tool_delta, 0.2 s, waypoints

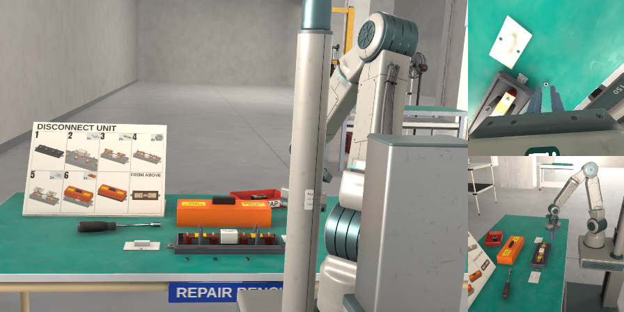R 184 438 1267, -1 100 0, 73 1 -68, 16. Base. Camera 1339, 1 18 98, 100 -4 0

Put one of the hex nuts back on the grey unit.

R499500510500500500500 B500500500
